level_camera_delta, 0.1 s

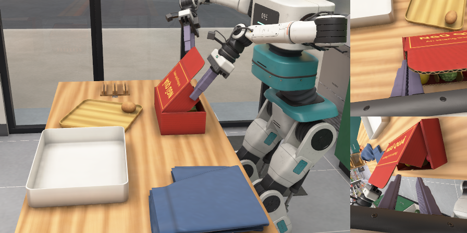R 70 480 1672, 3 60 -80, 36 74 57, 35. L 78 550 1388, -59 80 -7, -15 -2 99, 2. Base. Camera 691, 1 41 91, 100 -3 0

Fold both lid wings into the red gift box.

R499494497487501488500 L500501500500500500498 B500500500
